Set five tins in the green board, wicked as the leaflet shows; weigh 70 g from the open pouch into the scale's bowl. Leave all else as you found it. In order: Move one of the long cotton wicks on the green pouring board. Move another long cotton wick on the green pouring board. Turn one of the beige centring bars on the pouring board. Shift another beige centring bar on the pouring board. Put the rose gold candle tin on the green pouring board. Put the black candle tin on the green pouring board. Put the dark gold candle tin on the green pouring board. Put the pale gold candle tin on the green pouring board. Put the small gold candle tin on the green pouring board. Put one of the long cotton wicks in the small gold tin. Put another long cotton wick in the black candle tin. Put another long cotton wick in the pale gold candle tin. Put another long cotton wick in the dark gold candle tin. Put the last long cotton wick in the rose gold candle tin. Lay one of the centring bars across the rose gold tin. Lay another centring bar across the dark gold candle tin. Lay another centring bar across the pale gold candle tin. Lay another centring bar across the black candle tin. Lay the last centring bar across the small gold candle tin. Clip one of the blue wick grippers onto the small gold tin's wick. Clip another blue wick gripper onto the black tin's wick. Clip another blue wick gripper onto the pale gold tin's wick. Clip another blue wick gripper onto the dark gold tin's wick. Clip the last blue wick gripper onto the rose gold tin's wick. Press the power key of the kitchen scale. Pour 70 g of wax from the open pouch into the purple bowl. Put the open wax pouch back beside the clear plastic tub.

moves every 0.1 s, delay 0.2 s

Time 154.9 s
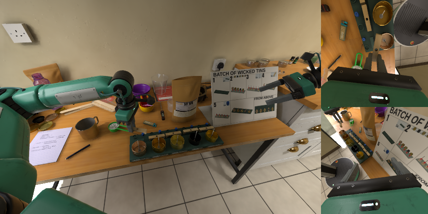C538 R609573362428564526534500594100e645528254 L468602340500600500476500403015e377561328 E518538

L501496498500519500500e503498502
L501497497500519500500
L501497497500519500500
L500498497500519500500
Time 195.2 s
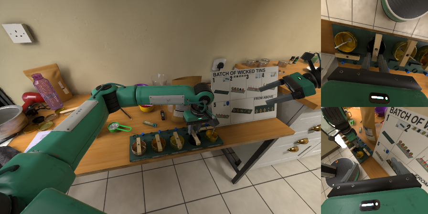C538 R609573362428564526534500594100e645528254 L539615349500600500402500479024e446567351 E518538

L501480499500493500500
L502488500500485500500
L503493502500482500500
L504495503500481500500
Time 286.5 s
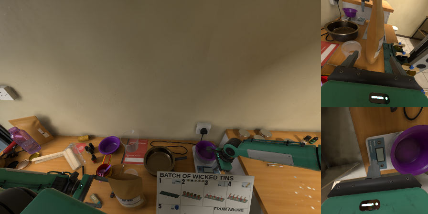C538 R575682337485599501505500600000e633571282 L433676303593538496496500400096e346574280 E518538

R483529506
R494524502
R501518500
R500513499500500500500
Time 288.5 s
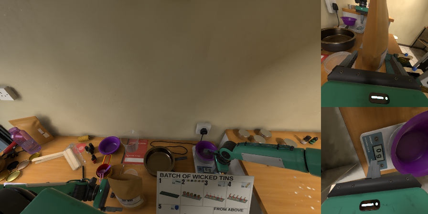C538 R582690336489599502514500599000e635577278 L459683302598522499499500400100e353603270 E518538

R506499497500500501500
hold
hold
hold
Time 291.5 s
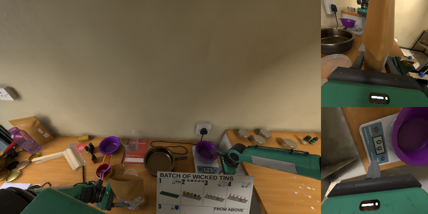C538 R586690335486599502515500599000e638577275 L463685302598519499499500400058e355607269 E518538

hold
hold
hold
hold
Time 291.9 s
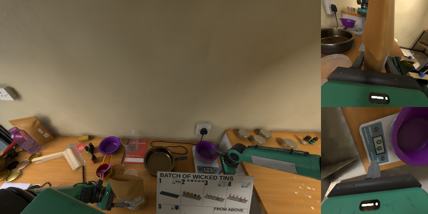C538 R586690335486599502515500599000e638577275 L463685302598519499499500400058e355607269 E518538

hold
hold
hold
hold
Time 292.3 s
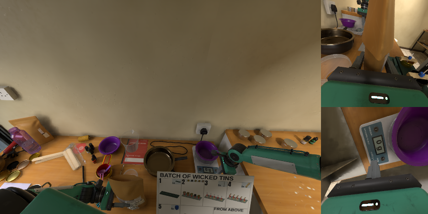C538 R586690335486599502515500599000e638577275 L463685302598519499499500400059e355607269 E518538

hold
hold
hold
hold
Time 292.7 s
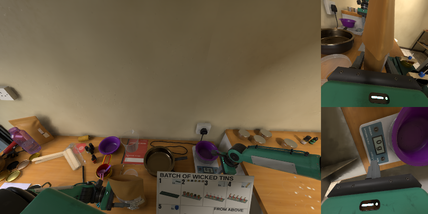C538 R586690335486599502515500599000e638577275 L463685302598519499499500400059e355607269 E518538

hold
hold
hold
hold
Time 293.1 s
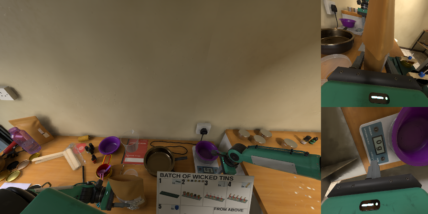C538 R586690335486599502515500599000e638577275 L463685302598518499499500400059e355607269 E518538

hold
hold
hold
hold
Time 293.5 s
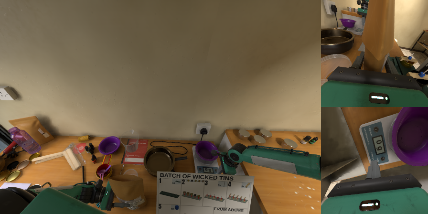C538 R586690335486599502515500599000e638577275 L463685302598518499499500400059e355607269 E518538

L501492499
L501483500
L501470501
L501461501e490470511
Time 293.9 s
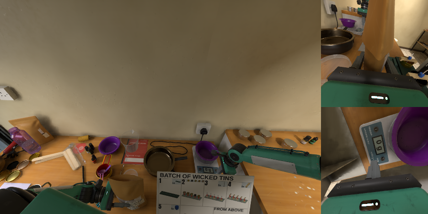C538 R586690334486599502515500599000e638577275 L463682302598519499499500400059e353604269 E518538

L501454503
L502453507
L504457517500501500500
L506463529501501501500
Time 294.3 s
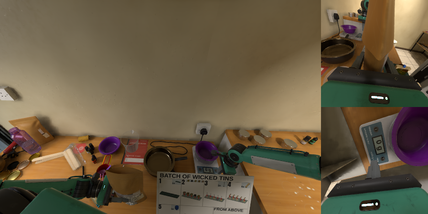C538 R586690334486599502515500599000e638577275 L463667303598520499499500400059e350594273 E518538

L507472541501500502500
L509483547500500504500
L511490548500501504500
L513493548501501504500
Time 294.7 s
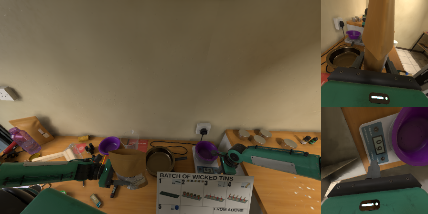C538 R586690334486599502515500599000e637578275 L466654320597524498498499400059e349585281 E518538

L517495547501500505500
L521495545501500505500
L526495541501500504500
L531495536500500504500e524518532
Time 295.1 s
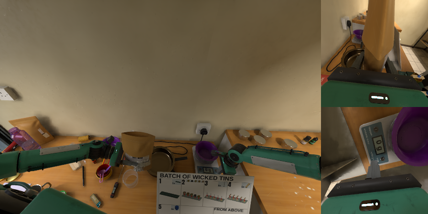C538 R586690334486599502515500599000e638577275 L473652340595531496496500400059e356594290 E518538

L537497529500500505500
L541499523501500505500
L546500517501500505500
L548500513500501504500
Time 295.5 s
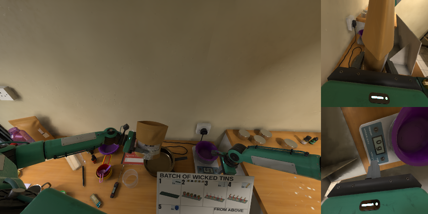C538 R586690334486599502515500599000e638577274 L488652354592538496496500400059e366600303 E518538

L550499513500501504500
L550499513500500505500
L551499514500500505500
L551499515500501504500
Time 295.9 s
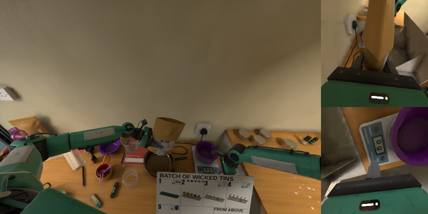C538 R586690334486599502515500599000e637577274 L506652360590544495495500400059e377604314 E518538

L547501512500501504500e546499531
L543501509501500505500e544495528
L537501506501500510500e542486528
R500499498 L533501503501500514500e542477529
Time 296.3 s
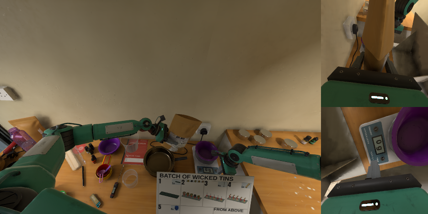C538 R585690334486599502515500599000e637577274 L528653367585552495494500400059e399603330 E518538

L532500501501500516500e545473528
L530500499501500516500e545476523
L525499498501500513500e540482517
L517499497501500509500e529488510
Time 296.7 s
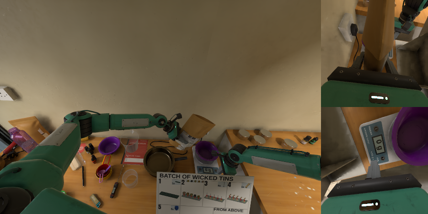C538 R586690334486599502515500599000e637577274 L542655369572570495493500400059e417593342 E518538

L508498497
L502497497500500501500
L498498499
hold
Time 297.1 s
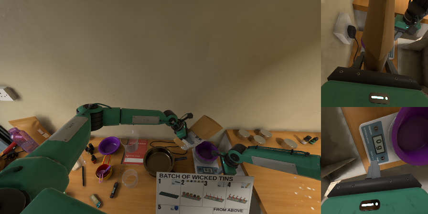C538 R585690334486599502515500599000e637577274 L547655368565576496494500400059e424589345 E518538

hold
hold
R499499499
hold
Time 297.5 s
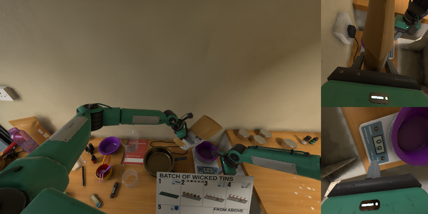C538 R586690334486599502515500599000e637577274 L547655368565575496493500400058e425589345 E518538

hold
R499499499
hold
hold
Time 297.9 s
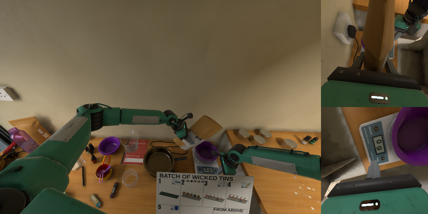C538 R585690334486599502515500599000e637577274 L547655368566575496493500400059e425589345 E518538

hold
hold
hold
hold
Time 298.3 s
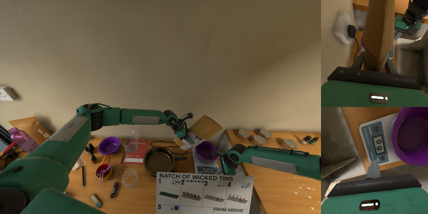C538 R585690334486599502515500599000e637577274 L547655368566575496493500400058e425589345 E518538

hold
hold
hold
hold
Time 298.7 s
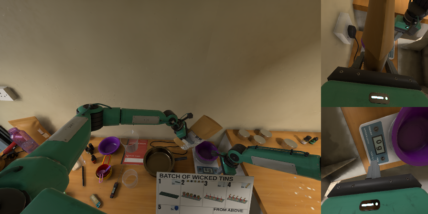C538 R585690334486599502515500599000e637577274 L547655368566575496493500400059e424589345 E518538

hold
hold
hold
hold
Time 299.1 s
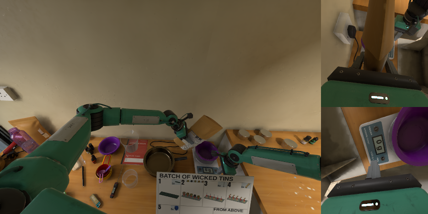C538 R585690334486599502515500599000e637577274 L547655368566575496493500400059e424589345 E518538

hold
hold
hold
hold
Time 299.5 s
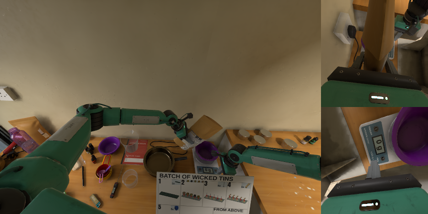C538 R585690334486599502515500599000e637577274 L547655368566575496493500400059e424589345 E518538

hold
hold
hold
hold
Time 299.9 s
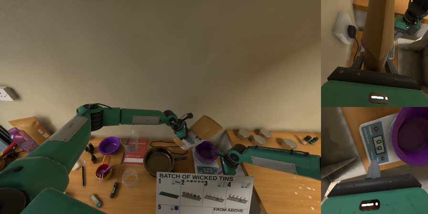C538 R585690334486599502515500599000e637577274 L547655368566575496493500400059e424589345 E518538

hold
hold
hold
hold
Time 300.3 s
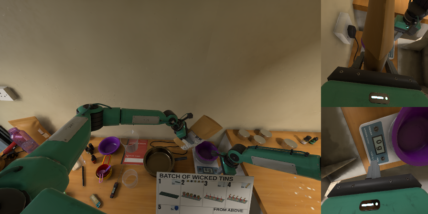C538 R585690334486599502515500599000e637577274 L547655368566575496493500400059e424589345 E518538

hold
hold
hold
hold
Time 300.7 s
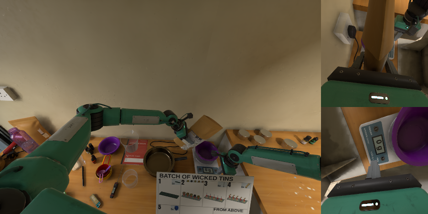C538 R585690334486599502515500599000e637577274 L547655368566575496493500400059e424589345 E518538

hold
hold
hold
hold
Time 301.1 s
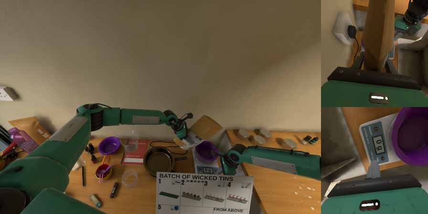C538 R585690334486599502515500599000e637577274 L547655368566575496493500400059e424589345 E518538

hold
hold
hold
hold
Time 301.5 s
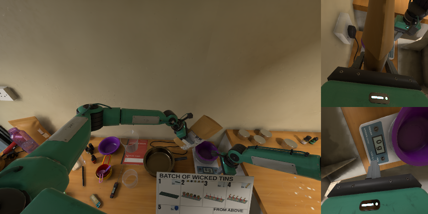C538 R585690334486599502515500599000e637577274 L547655368566575496493500400059e424589345 E518538

hold
hold
hold
hold
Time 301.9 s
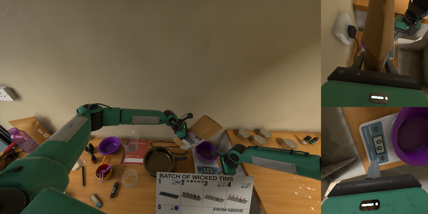C538 R585690334486599502515500599000e637577274 L547655368566575496493500400059e424589345 E518538

hold
hold
hold
hold
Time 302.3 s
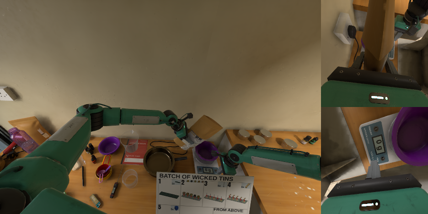C538 R585690334486599502515500599000e637577274 L547655368566575496493500400059e424589345 E518538

hold
hold
hold
hold
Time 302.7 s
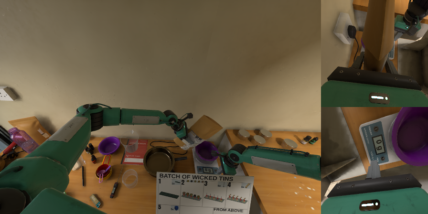C538 R585690334486599502515500599000e637577274 L547655368566575496493500400059e424589345 E518538

hold
hold
hold
hold
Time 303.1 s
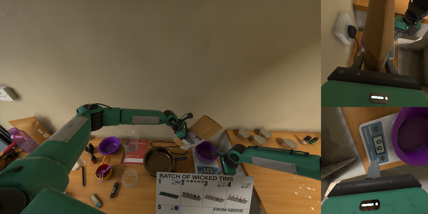C538 R585690334486599502515500599000e637577274 L547655368566575496493500400059e424589345 E518538

hold
hold
hold
L498503498500500508500
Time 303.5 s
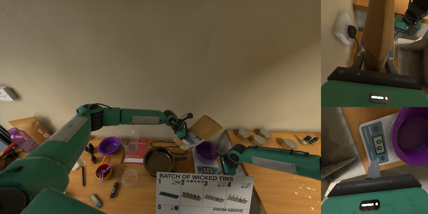C538 R585690334486599502515500599000e637577274 L547655368566575496493500400059e424589345 E518538

L497508498501500515500
L499506498501500518500
L500503499501500518500
L501500500502500516500
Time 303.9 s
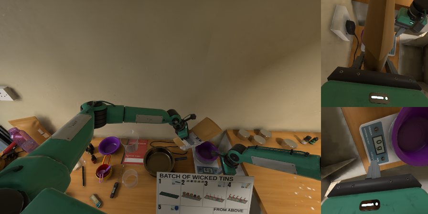C538 R585690334486599502515500599000e637577274 L547658368552585496493500400059e432585347 E518538

L501500499502500515500
L501499498501500513500
L501498498501500512500
L501497498501500511500
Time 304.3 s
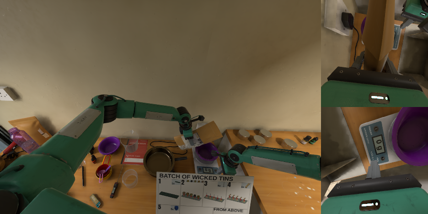C538 R585690334486599502515500599000e637577274 L548659368532595498493500400059e443579349 E518538

L501497499501500510500
L499498499500500508500
L497498499500500507500
L493499498501500506500
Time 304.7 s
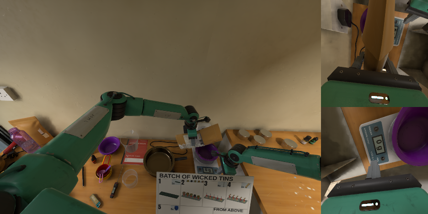C538 R585690334486599502515500599000e637577274 L548659368518598499493500400059e451576349 E518538

L490499498501499505500
L492499498500500503500
L496498499500500502500
hold
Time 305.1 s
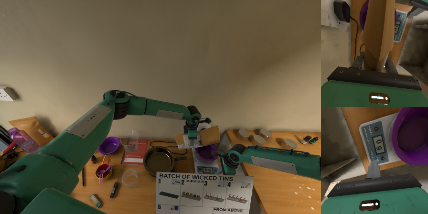C538 R585690334486599502515500599000e637577274 L546660368511599499494500400059e453575349 E518538

hold
hold
hold
hold
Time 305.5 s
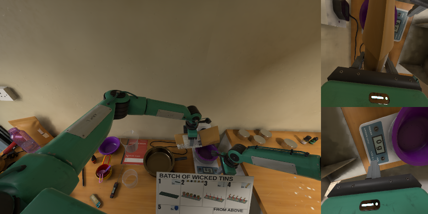C538 R585690334486599502515500599000e637577274 L546660368510599499493500400058e454575349 E518538

hold
hold
hold
hold
